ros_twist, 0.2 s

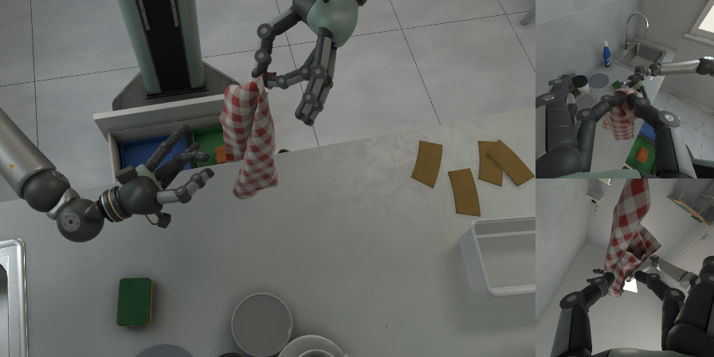R 625 48 1078, -16 96 25, -87 -2 -50, 28, tips 0 -24 145, 23 103 129, 0 22 146, -23 102 129. L 589 159 1276, 44 -77 -47, -87 -50 0, 0, tips 0 12 144, 23 -80 144, 0 -6 145, -23 -80 143. Base. Camera 927 49 1786, -34 14 -93, 21 98 7

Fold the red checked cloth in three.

right_twist: {linear: {x: -0.007, y: 0.083, z: 0.027}, angular: {x: 0.14, y: -0.07, z: 0.03}}
right_gripper: {position: 0.027}
right_thumb: {thumb_x: 0.000, thumb_y: 0.009, thumb_z: -0.001}
right_index: {index_x: 0.000, index_y: 0.000, index_z: 0.000}
right_middle: {middle_x: 0.000, middle_y: -0.009, middle_z: -0.001}
right_ring: {ring_x: 0.000, ring_y: 0.000, ring_z: 0.000}
left_twist: {linear: {x: 0.000, y: 0.000, z: 0.000}, angular: {x: 0.00, y: 0.00, z: 0.00}}
left_gripper: {position: 0.000}
left_thumb: {thumb_x: 0.000, thumb_y: 0.000, thumb_z: 0.000}
left_index: {index_x: 0.000, index_y: 0.000, index_z: 0.000}
left_middle: {middle_x: 0.000, middle_y: 0.000, middle_z: 0.000}
left_ring: {ring_x: 0.000, ring_y: 0.000, ring_z: 0.000}
cmd_vel: {linear: {x: 0.000, y: 0.000}, angular: {z: 0.00}}
